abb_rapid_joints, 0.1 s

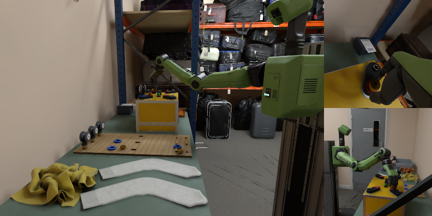R joints 68 51 50 -92 27, 520 -685 237, -2 0 -100, 33 -94 -1, 19, tips 15 23 125, 15 70 125, 6 44 74, -10 40 66. Torso joints 628. Base. Camera 704 723 391, -16 -97 -20, -99 17 0
MoveAbsJ [68.2,50.6,49.6,-92.3,26.5], vmax, fine, tool0;
g_MoveTo 18.7;
Set_thumb [14.6,23.3,124.6];
Set_index [15.1,69.9,125.2];
Set_middle [6.3,44.0,73.9];
Set_ring [-10.0,40.3,66.4];
Set_torso [628.3];
Set_base [0.0,0.0,0.0];

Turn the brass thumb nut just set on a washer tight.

MoveAbsJ [68.8,49.9,48.8,-90.4,18.9], vmax, fine, tool0;
g_MoveTo 18.1;
Set_thumb [14.7,23.4,123.9];
Set_index [15.0,70.1,125.2];
Set_middle [6.3,44.0,73.3];
Set_ring [-10.0,40.3,66.5];
